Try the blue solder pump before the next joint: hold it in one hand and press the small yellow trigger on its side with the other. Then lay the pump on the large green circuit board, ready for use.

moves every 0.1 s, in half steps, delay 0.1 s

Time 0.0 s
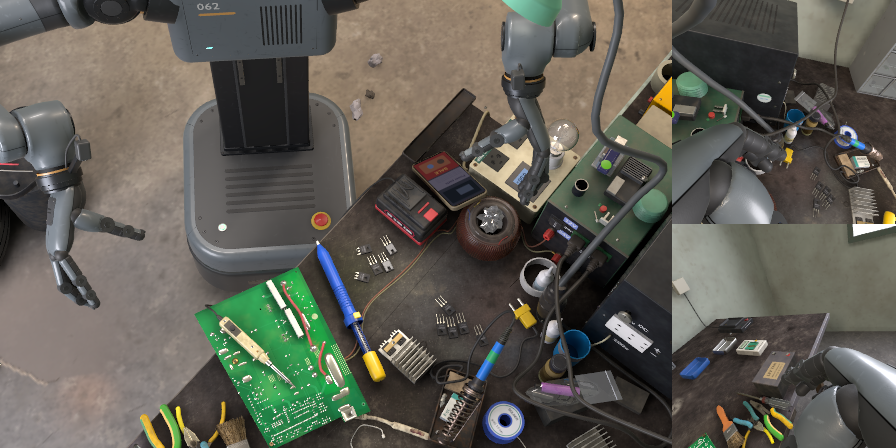C565 R427815380570563467448514416096t517487622i529606624m506607625r482607621e348812477 L573821421444568453417458537096t517513622i529394623m506393625r482393621e595802537

hold
R508504503503506497500t500506502i499494501m500494500r501494500
R523508508508514492500t500511502i499489501m500488500r501488500
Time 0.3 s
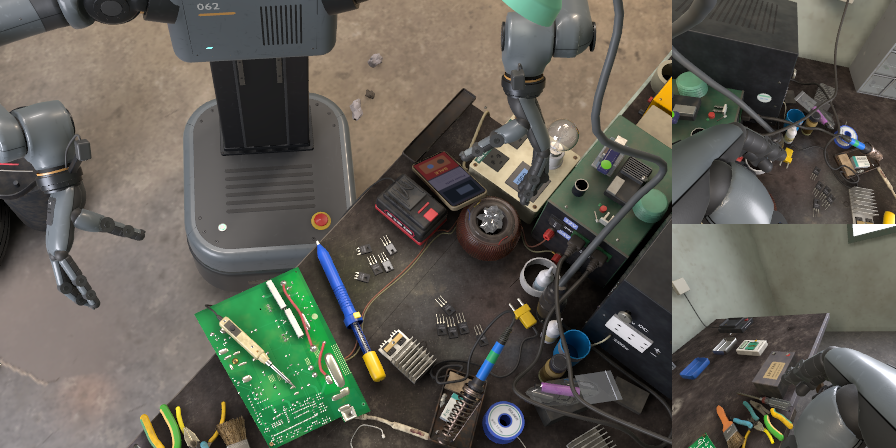C565 R428816380570563466446515417096t517488622i529604624m506606625r482605621e348812477 L573821421444568453417458537096t517513622i529394623m506393625r482393621e595802537

R538514514514526488500t500512501i499489501m500488500r501488500
R554520521523538482500t500512500i499488500m500488500r501489500
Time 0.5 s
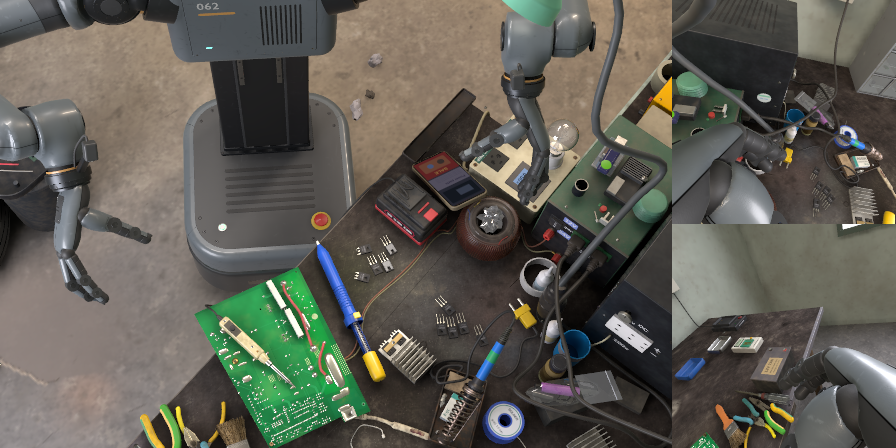C565 R432817381569562463440522423082t517497624i528595625m506596625r483596621e349811473 L573821421444568453417458537096t517513622i529394623m506393625r482393621e595802537

R566524525529548475500t500510500i499488500m500488500r501488500e539514410
R573526526534556471500t500511500i499489500m500488500r501488500e559532391
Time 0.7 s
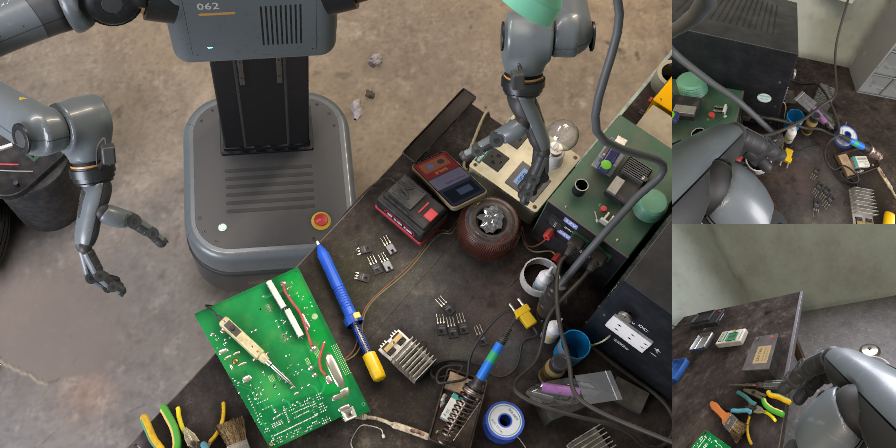C565 R439820384568560457430535438068t517504624i527588625m506589625r484589621e353812464 L573821421444568453417458537096t517513622i529394623m506393625r482393621e595803537

R576526527537562470500t500513500i499489500m500488500r501488500e581538382
R574526528537564470500t500511500i499489500m500488500r501488500e589520390
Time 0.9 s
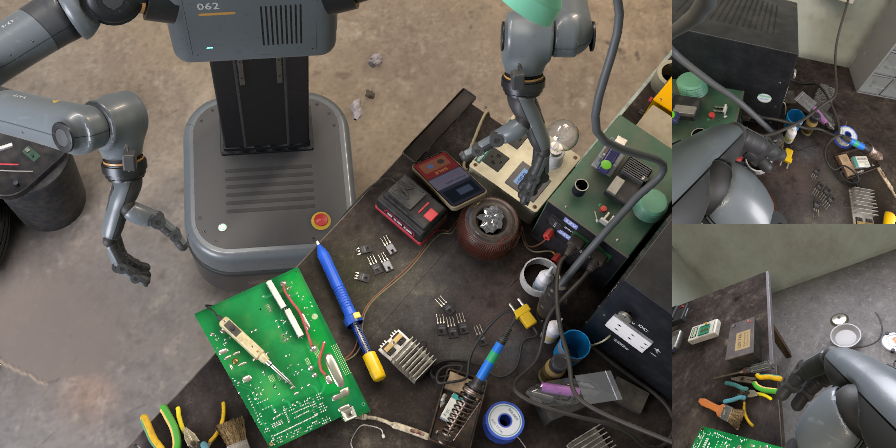C565 R447823386564558449423551462054t517511624i527581625m506582625r484582621e361816451 L573821421444568453417458537096t517513622i529394623m506393625r482393621e595802537

R574526528538566467500t500510500i500495500m500495500r500495500e582488406
R570522528538566467500t500502500i500495500m500495500r500496500e574466422
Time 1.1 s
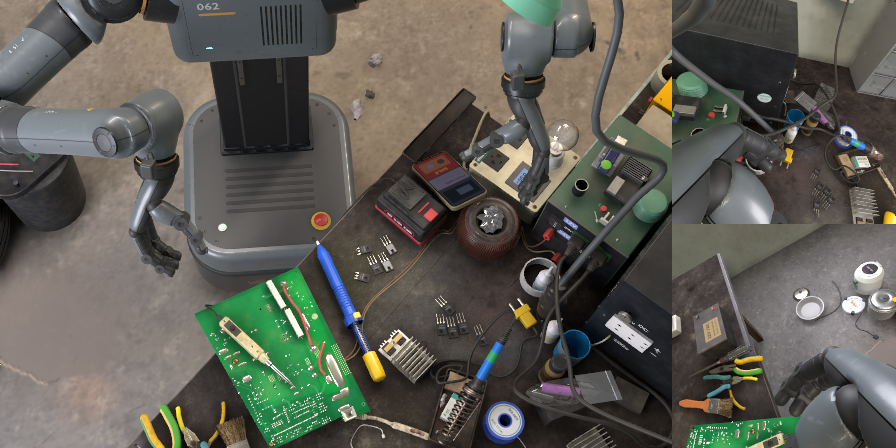C565 R455826389557558442424564490042t517517624i526575625m506576625r485575621e371816440 L573821421444568453417458537096t517513622i529394623m506393625r482393621e595802537

R566522525539564469500t500502500r500498500e569462437
R566522523538564467500m500498500e559458450
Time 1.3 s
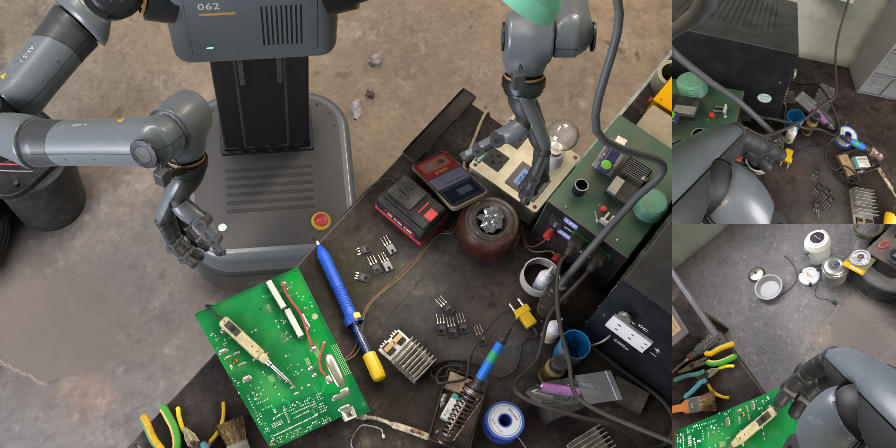C565 R462828392549561438433572517039t517518624i526573625m506574625r485574621e378811433 L573821421444568453417458537096t517513622i529394623m506393625r482393621e595802537

R564522524536564468500t500508498i500495499m500497499e551458462
R563520522538564467500t500502500i500499500m500499500e544468471
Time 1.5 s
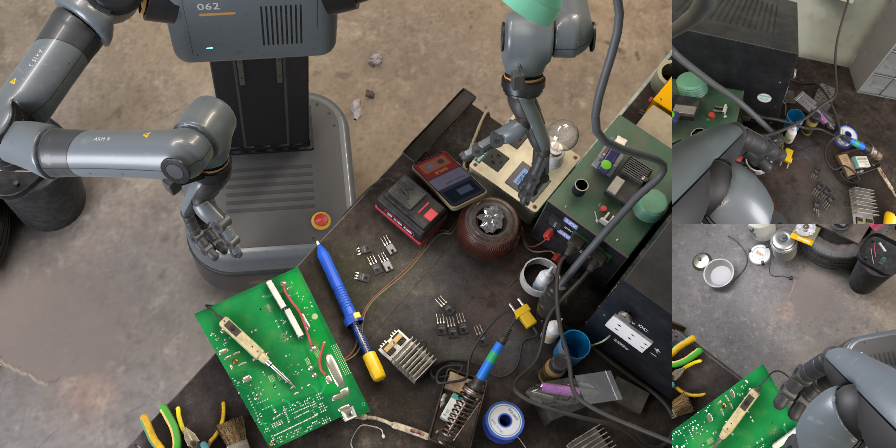C565 R469831394541564435449575542035t517520624i526572625m506573624r485574621e384807428 L573821421444568453417458537096t517513622i529394623m506393625r482393621e595802537

R565520521538564467500i500501500e547494477
R565522521538566465500m500501500
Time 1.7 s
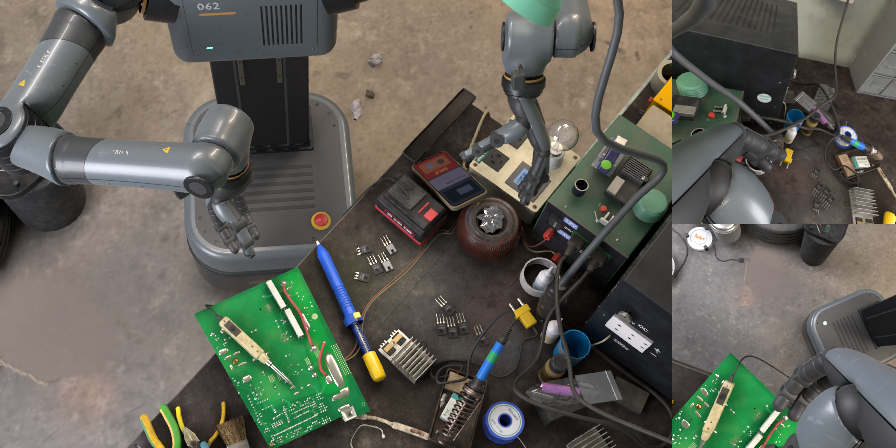C565 R476833397533569435472572563034t517522624i526571625m506572625r485574621e390805425 L573821421444568453417458537096t517513622i529394623m506393625r482393621e595802537

R564522519538566465500t500499500m500501500
R564522519538564465500
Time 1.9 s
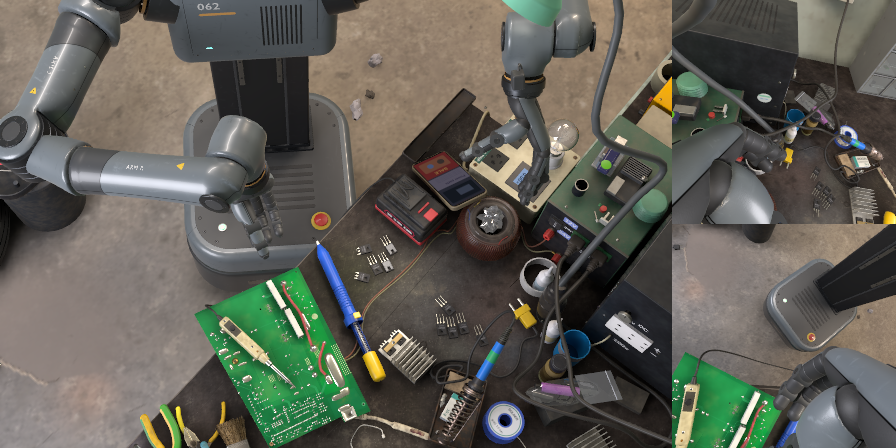C565 R483836399525574438498564576035t517521624i526573625m506573624r485574621e395810424 L573821421444568453417458537096t517513622i529394623m506393625r482393621e595802537

R563526517536564466500
R563532515536564466500
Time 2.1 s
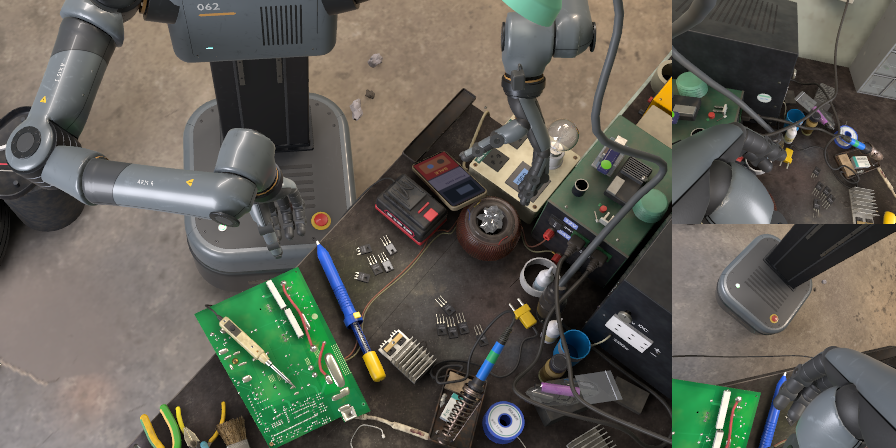C565 R490839401520580443525552582036t517521624i526573625m506573624r485573621e398815424 L573821421444568453417458537096t517513622i529394623m506393625r482393621e595802537

R562538514538564465500
R560546508538566465500
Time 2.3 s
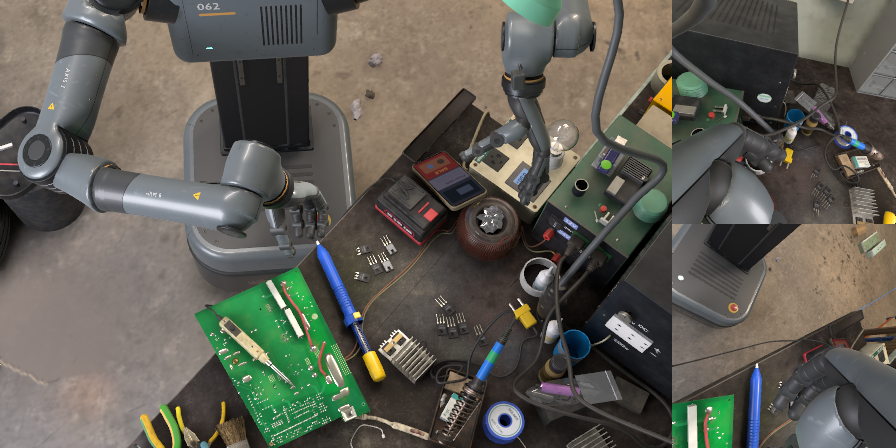C565 R497843403517585450551536579036t517521624i526573625m506573624r485573621e401821425 L573821421444568453417458537096t517513622i529394623m506393625r482393621e595802537

R554556504536566466500
R549568497536564466500
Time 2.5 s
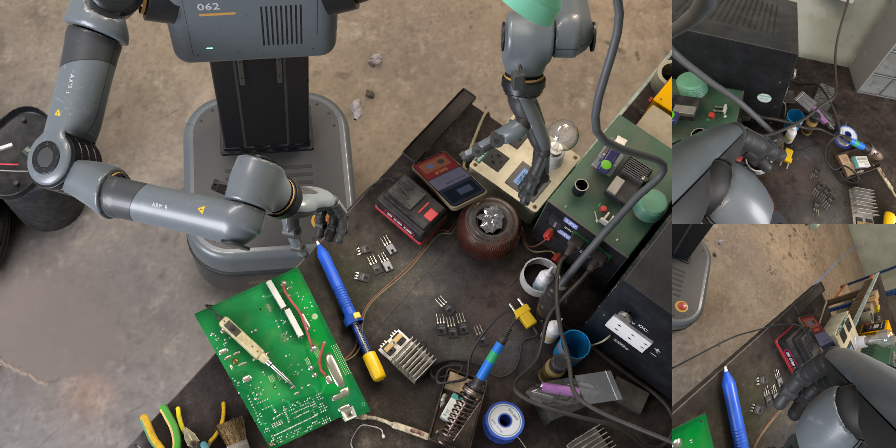C565 R503850404516590459572518567036t517521624i526573625m506573624r485573621e401828428 L573821421444568453417458537096t517513622i529394623m506393625r482393621e595803537

R537572491529554471500
R528576489523542477500
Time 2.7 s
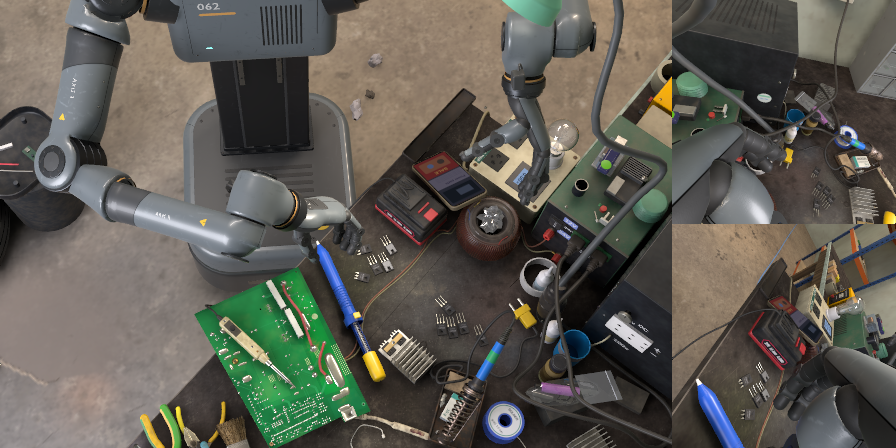C565 R508857404518592466586502551036t517521624i526573625m506573624r485573621e401835432 L573821421444568453417458537096t517513622i529394623m506393625r482393621e595803537

R516566487514526486500
R508552488
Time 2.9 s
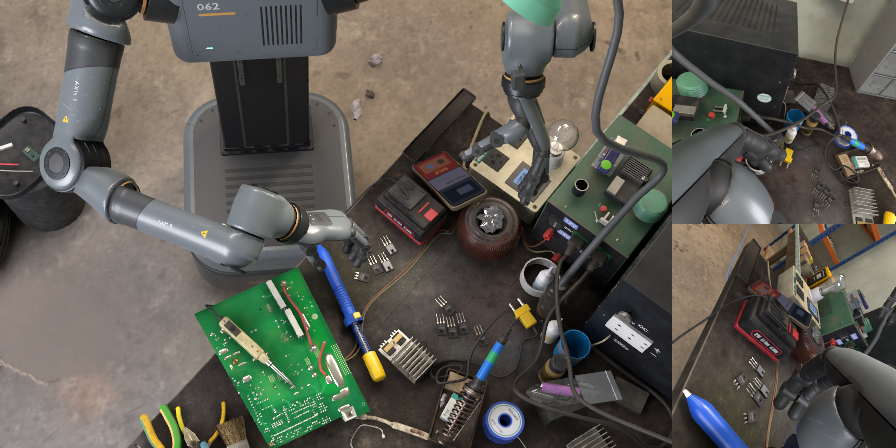C565 R510865403520593470591494542036t517521624i526573625m506573624r485573621e402840435 L573821421444568453417458537096t517513622i529394623m506393625r482393621e595803537

R503532490
R500512496
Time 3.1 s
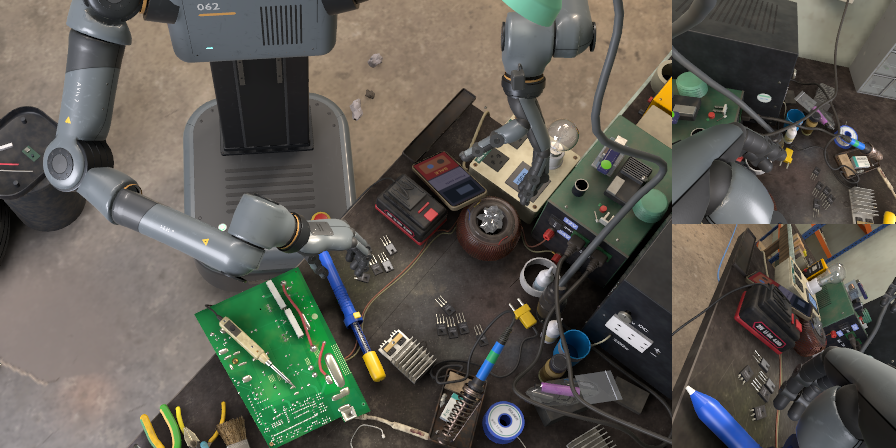C565 R511869402520593470591494541036t517521624i526573625m506573624r485573621e402842436 L573821421444568453417458537096t517513622i529394623m506393625r482393621e595803537

hold
hold
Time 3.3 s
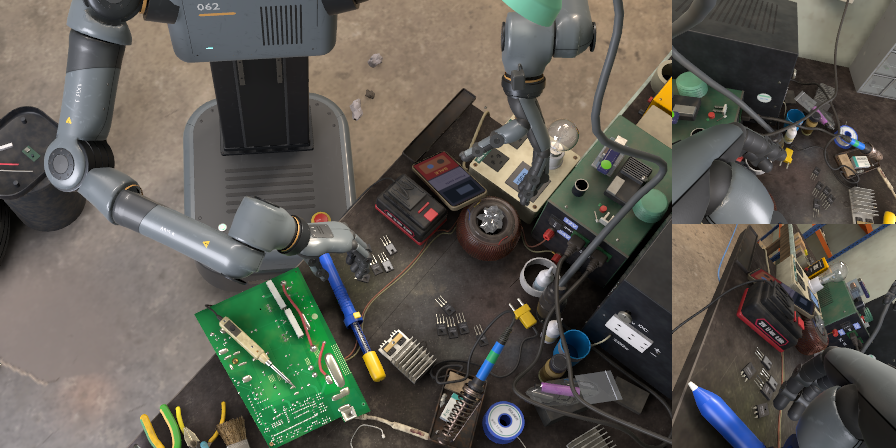C565 R511869402520593470591494541036t517521624i526573625m506573624r485573621e402842436 L573821421444568453417458537096t517513622i529394623m506393625r482393621e595803537

R499514492
R498528484
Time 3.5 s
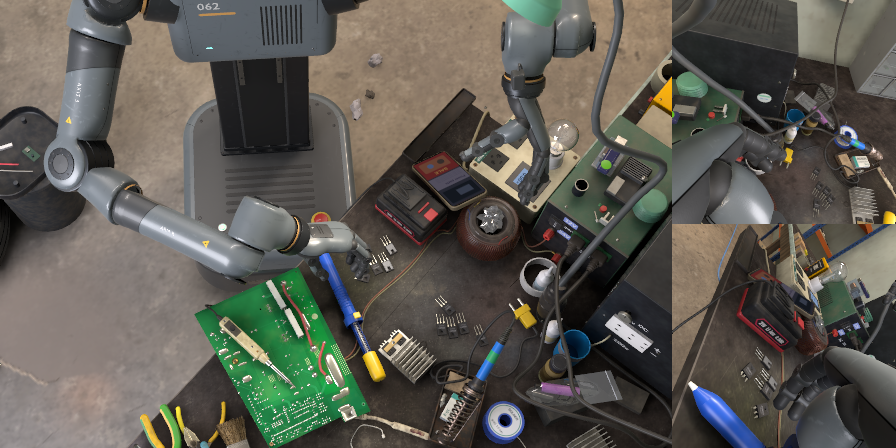C565 R511870401520593470591494541036t517521624i526573625m506573624r485573621e402842436 L573821421444568453417458537096t517513622i529394623m506393625r482393621e595803537

R499538483500502500500
R504544483t500503500i500497500m500497500r500497500
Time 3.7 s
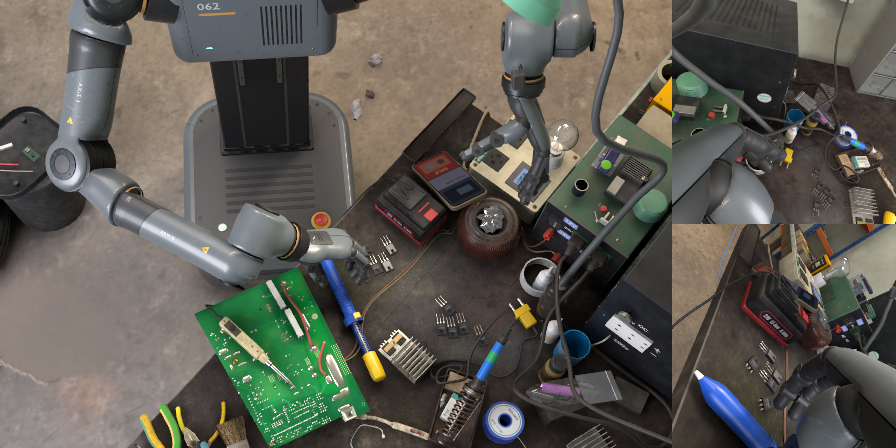C565 R511874399520593470591494540036t517521624i526573625m506573624r485573621e403843437 L573821421444568453417458537096t517513622i529394623m506393625r482393621e595803537

R505536485t500505500i500495500m500495500r500495500
R503522490t500505500i500495500r500495500
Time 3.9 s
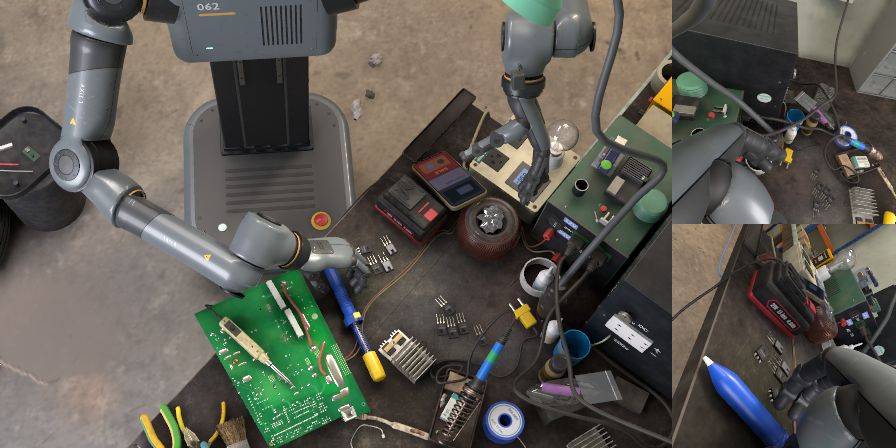C565 R511879397520593470591494540031t517523624i526570625m506571624r485571621e404844437 L573821421444568453417458537096t517513622i529394623m506393625r482393621e595803537

R501510497t500504500i500495500m500495500r500494500
R500504500t500504500i500495500m500495500r500494500
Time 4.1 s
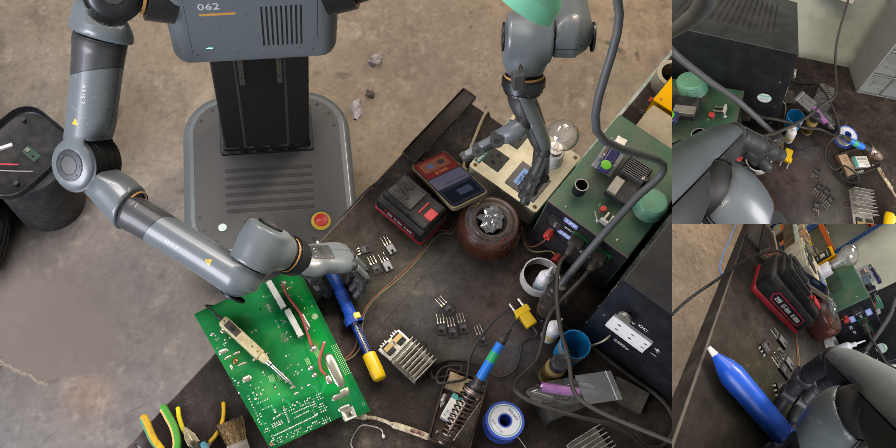C565 R511880397520593469591493540026t517525624i525568625m506568624r486568621e404845438 L573821421444568453417458537096t517513622i529394623m506393625r482393621e595802537

R500504500498500501500t500504500i499495500m500495500r501494500
Rt500504500i499494500m500495500r501494500
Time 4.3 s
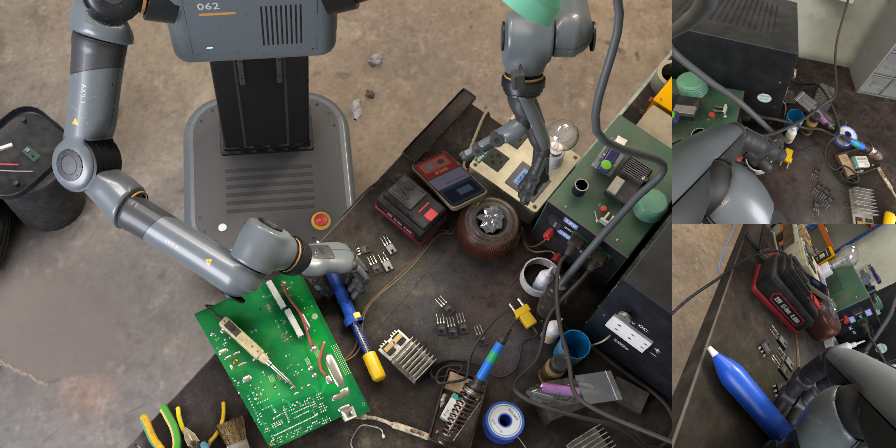C565 R512879397520593469591493540021t517528624i525566625m506565625r486564621e404845438 L573821421444568453417458537096t517513622i529394623m506393625r482393621e595802537

R497504497t500499500i499493500m500499500r501494500
Rt500499500i499493500r501494500 L497500499t500498501i500502501m500503500r500503500
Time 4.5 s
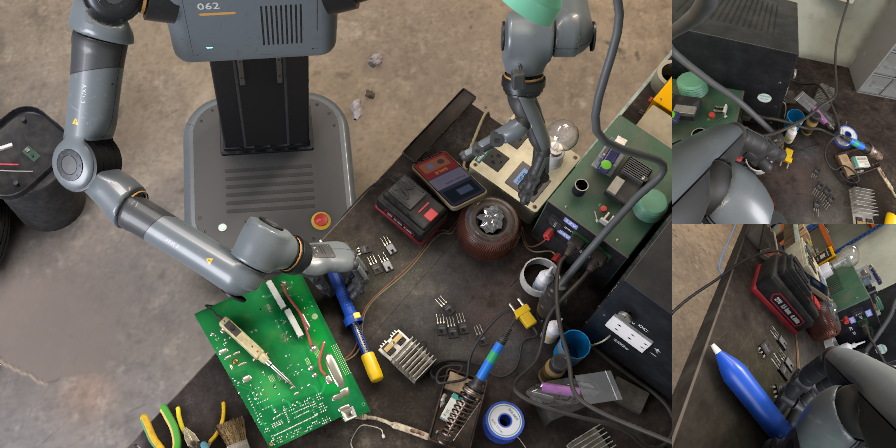C565 R512879397520593469591493540020t517527624i525564626m506564625r486560621e404845438 L573821421444568453417458537096t517513622i529394623m506393625r482393621e595802537

Rt500507498i500495498m500498499 L490504491502498506500t500492502i499508501m500508500r501508500e505508487
Rt502519495i499491496m500495498 L480510482503498512500t500489501i499511501m500512500r501512500e509514475
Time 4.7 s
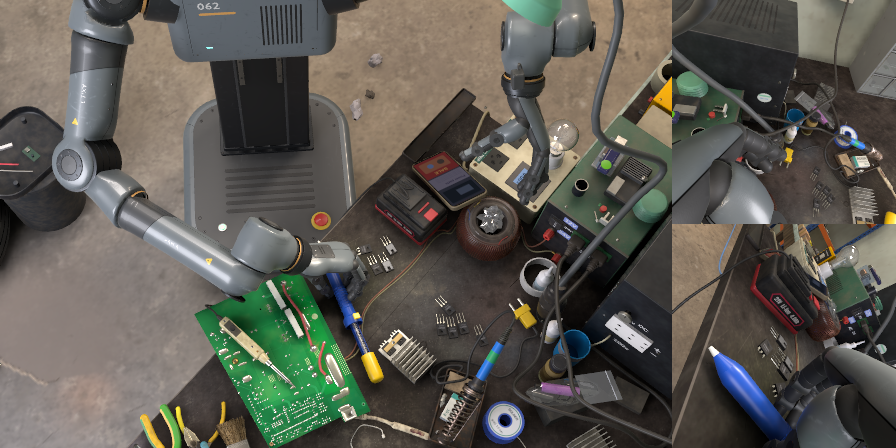C565 R512879397520593469591493540019t517527624i525562626m506563625r487557622e404845438 L572821421443568453418456536096t517510623i529398625m506397625r482397621e595803536

Rt503529490i499486494m500492497r500497499 L468514474503496518500t500489501i499511500m500512500r501512500
R497502499t503530489i499484494m500492497r500496498 L457518470506494526500t500488500i499511500m500512500r501512500
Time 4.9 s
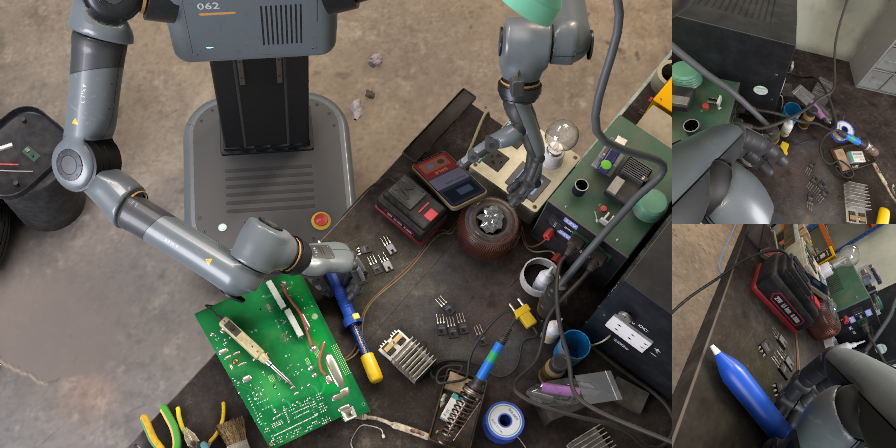C565 R512879397520593469591494540017t517529623i525562625m506563624r487557622e404845438 L569823418439564453421450535080t517502624i528406625m506405625r483405621e596804533

R497494499e503504501 L447522466507492534500t500488500i499512500m500512500r501512500
R497482499503500501500t503528489m500491497r500495498 L441524462509490542500t500489500i499510500m500511500r501510500
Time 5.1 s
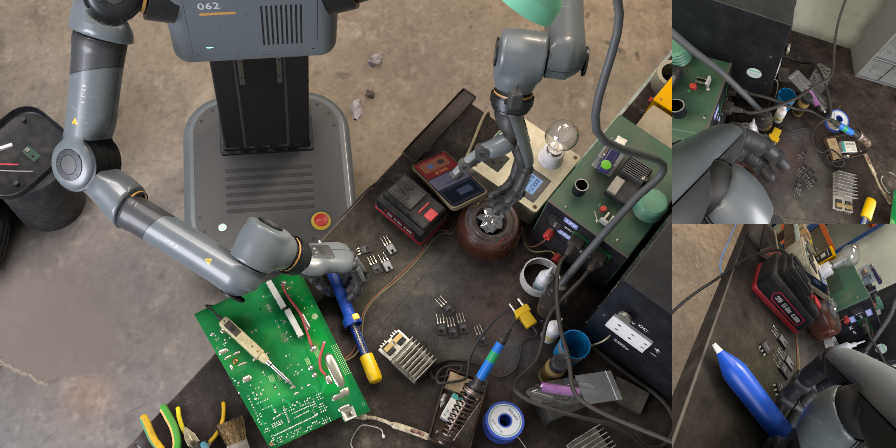C565 R511879396520593468591494540016t517530623i525562625m506563624r487557621e404845438 L562825414433558453427439531066t517495624i527413625m506412625r484413621e598801528

R499464498t502521493i499487496m500493498 L439524458510490546500t500494500i500504500m500502500
R499444498t502519494i499488496r500496499 L438526459511490547500t499500500i500501500m500501500r500501500
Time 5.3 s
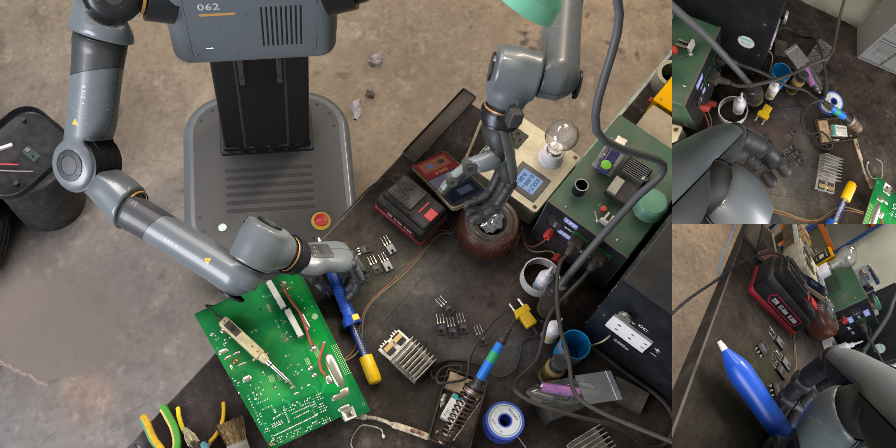C565 R511876396520593470591494540016t517530623i525562625m506563625r487557621e404844437 L555827409426547453437427525056t517489624i527418625m506417625r484418621e599798523

R495428498501496497500 L436526461509488548500t499500500i500501500m500501500r500501500
R488416492503492492500t502521493i499487496m500493497r500497499 L436526461510488550500t500490499i499507499m500505499
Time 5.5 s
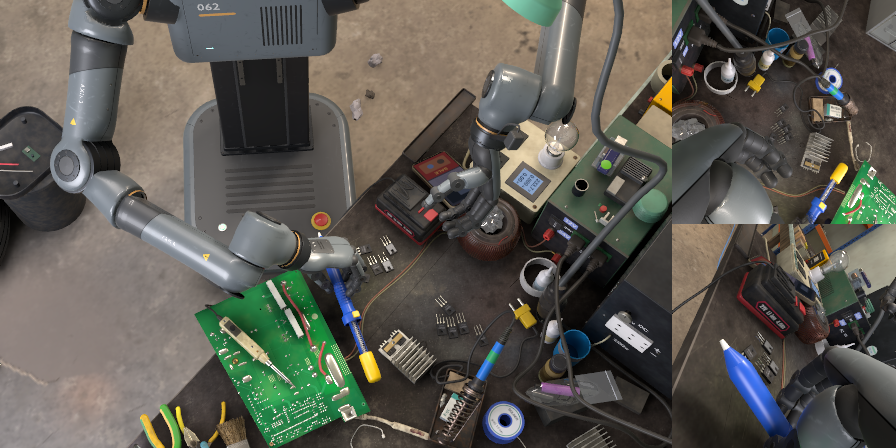C565 R511868396521593470591493541016t517530623i525562625m506563625r487556621e404841435 L548830405420535451450415520057t516490624i527418625m506417625r484418621e600794518

R474414485508486488500t503524492i499486495m500492497r500498499 L436526459510490550500t500499500i500501500m500502500e499446446
R463418478509484485500t503527490i499484494m500491496 L436526461511490547500t501495500i500503500m500502500e490424439
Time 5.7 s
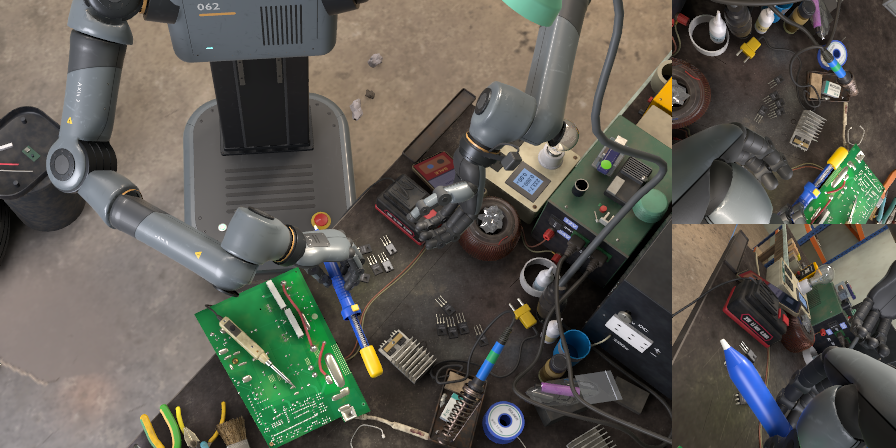C565 R508858395526593474588488545016t517530623i525562625m506563625r487556621e403839434 L541832400417522449467407514048t517484623i526422624m506420624r484419621e600789512

R465440478507486486500t503528490i499483494r500497499 L450522469509490537500t500503500i500497500m500499500
R471466482505490491500 L467514477504492526500
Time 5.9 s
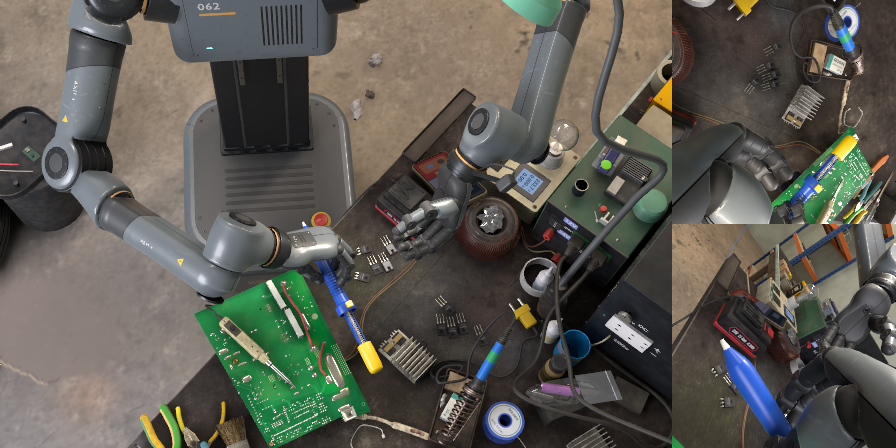C565 R504851392533592478585482550016t517530623i525562625m506563625r487556621e402838433 L535834397416512447480402509048t517485624i526421625m506420624r484419621e598780506

R475476486504492494500 L476512479502494521500i500498500
R475476486502494495500 L475516482504494520500
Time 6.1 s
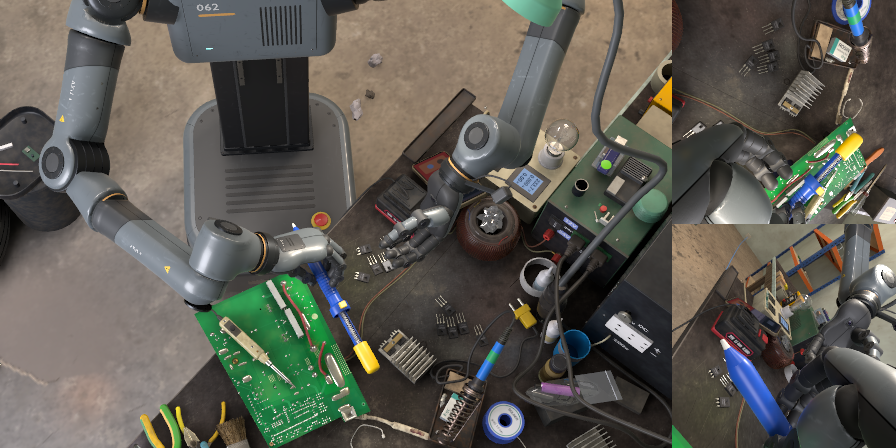C565 R502848391535591481583479552016t517530623i525562625m506563625r487556621e401837433 L532835394417505445488401508052t517487623i527419624m506419624r484419621e595773501

R474476485504494494500 L468516481506494519500
R472474484504492494500 L456518473505494524500e482486447
